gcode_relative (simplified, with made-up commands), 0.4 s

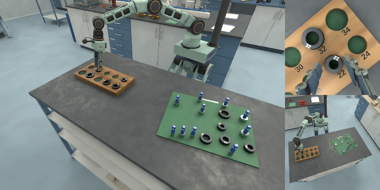R 661 -364 66, 19 -6 -98, -27 -96 1, 54. Base. Camera 1169 498 617, -57 -50 -65, -66 75 -1

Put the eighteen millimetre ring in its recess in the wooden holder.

G91 G1 X-6.9 Y69.5 Z35.1 A0.1 B0.2 C0.2 S54.3
